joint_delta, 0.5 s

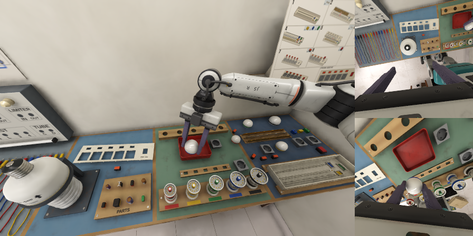R joints 88 33 -89 96 -75 87 -82, 415 -90 141, -23 17 -96, -58 -81 -1, 55. L joints 10 124 31 107 -41 112 -146, 268 350 450, 0 0 -100, 0 -100 0, 128. Torso joints 374. Base. Head -6 43. Camera 152 -8 548, 73 -7 -68, -10 -99 0

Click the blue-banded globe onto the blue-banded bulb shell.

R495746522731515543422491 L500500500501500500500500 B500500500
